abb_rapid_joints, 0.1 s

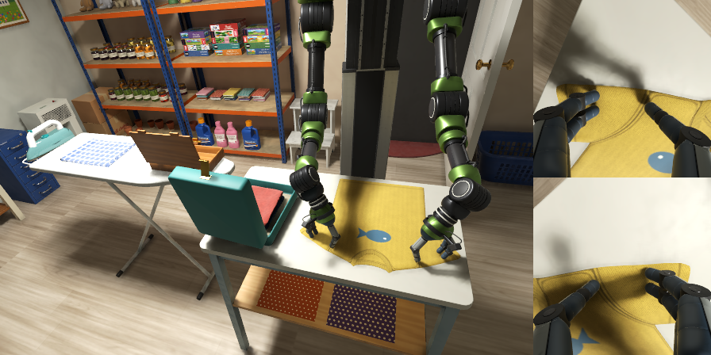R joints 1 26 61 35 -67 116, 665 -172 18, 0 0 -100, -58 -82 0, 62, tips 0 -40 146, 12 39 147, -12 39 147. L joints 0 41 38 40 -68 99, 711 159 26, 0 1 -100, 36 -93 -1, 62, tips 0 40 146, 12 -39 147, -12 -39 147. Torso joints 672. Base. Camera 1428 -114 846, -78 -23 -58, -20 97 -12
T_ROB_R: MoveAbsJ [0.9,26.5,61.2,35.1,-66.6,116.0], vmax, fine, tool0;
T_ROB_R: g_MoveTo 62.1;
T_ROB_R: Set_thumb [0.0,-40.1,145.9];
T_ROB_R: Set_index [11.5,39.2,146.7];
T_ROB_R: Set_middle [-11.5,39.2,146.7];
T_ROB_L: MoveAbsJ [0.2,40.9,37.9,39.9,-67.9,99.0], vmax, fine, tool0;
T_ROB_L: g_MoveTo 62.0;
T_ROB_L: Set_thumb [0.0,40.1,145.6];
T_ROB_L: Set_index [11.5,-38.9,146.8];
T_ROB_L: Set_middle [-11.5,-39.0,146.8];
Set_torso [671.7];
Set_base [0.0,0.0,0.0];

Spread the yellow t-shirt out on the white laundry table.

T_ROB_R: MoveAbsJ [0.9,26.3,62.2,34.8,-67.4,116.6], vmax, fine, tool0;
T_ROB_R: g_MoveTo 62.8;
T_ROB_R: Set_thumb [0.0,-40.2,146.1];
T_ROB_R: Set_index [11.5,39.0,147.1];
T_ROB_R: Set_middle [-11.5,40.0,147.0];
T_ROB_L: MoveAbsJ [0.2,41.0,38.0,39.9,-68.0,99.1], vmax, fine, tool0;
T_ROB_L: g_MoveTo 62.6;
T_ROB_L: Set_thumb [0.0,40.0,145.9];
T_ROB_L: Set_index [11.5,-39.1,146.9];
T_ROB_L: Set_middle [-11.5,-38.9,146.9];
Set_torso [664.9];
